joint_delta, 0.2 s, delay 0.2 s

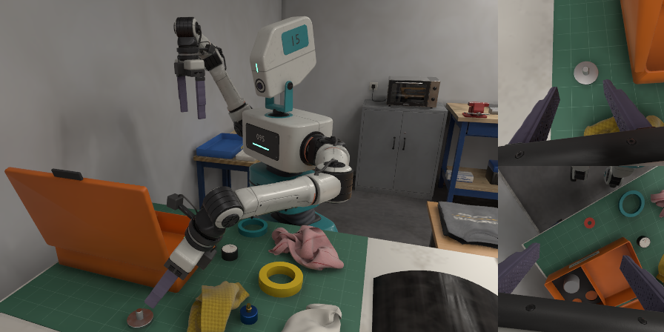R joints 157 14 -117 72 -28 107 -129, 363 -85 390, 0 0 -100, 0 100 0, 128. L joints 99 49 -96 51 -60 71 -50, 663 367 116, 39 -43 -82, -74 -67 0, 70. Torso joints 402. Base. Camera 848 1012 629, -51 -79 -34, -84 54 -1

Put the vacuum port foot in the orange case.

L447451521446526481434479 B500500500
